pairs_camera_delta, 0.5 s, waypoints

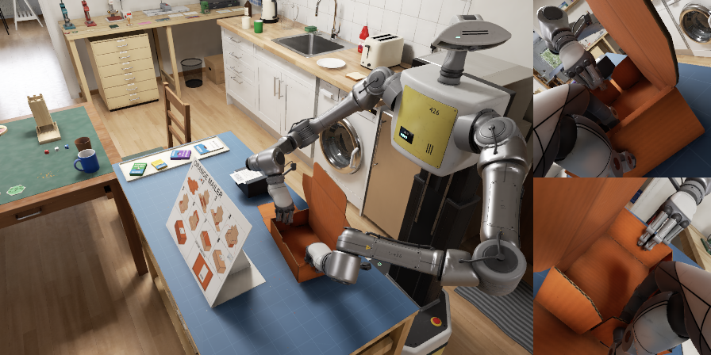R 63 160 1377, -5 82 58, 35 55 -75, 0, tips 18 43 122, 20 57 123, 7 49 67, -11 46 60. L 159 287 1202, -10 66 75, 32 73 -60, 3, tips 17 -43 133, 25 -63 135, 6 -63 134, -11 -47 60. Base. Camera 992, -1 -81 -59

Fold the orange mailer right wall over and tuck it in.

R: position x=+0 y=+3 z=+2 rotation rx=-0.1 ry=+0.3 rz=-0.8 thumb thumb_x=+4 thumb_y=+27 thumb_z=-15 index index_x=+5 index_y=-23 index_z=-16 middle middle_x=+0 middle_y=+0 middle_z=+0 ring ring_x=+0 ring_y=-1 ring_z=+1 | L: position x=+2 y=+18 z=+14 rotation rx=+0.5 ry=+0.8 rz=-1.6 grip=-3 thumb thumb_x=+4 thumb_y=-36 thumb_z=-20 index index_x=-2 index_y=+17 index_z=-8 middle middle_x=-1 middle_y=+16 middle_z=-9 ring ring_x=+0 ring_y=+1 ring_z=+1 | base forward=+0 left=+0 turn_left=+0.0
